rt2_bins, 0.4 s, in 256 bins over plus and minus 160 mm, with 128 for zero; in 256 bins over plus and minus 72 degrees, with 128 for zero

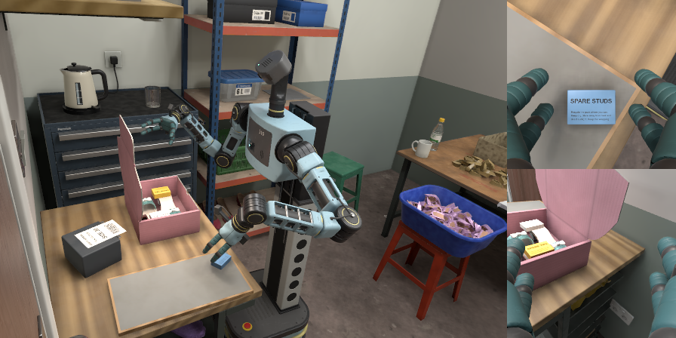R 455 -276 213, 66 74 -15, 75 -64 16, 112, tips 19 -66 131, 19 66 131, -19 66 131, -19 -66 131. L 406 339 71, 28 -42 -86, -83 -55 0, 74, tips 18 45 132, 19 -45 131, -19 -45 131, -19 45 131. Base. Camera 768 1182 823, -43 -78 -45, -90 43 9

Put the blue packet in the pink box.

0 128 128 128 128 128 128 0 128 128 128 128 128 128 128 128 128 128 128 128 128 128 106 128 128 128 85 128 128 128 128 128 128 128 128 128 128 128 128 128 128 128
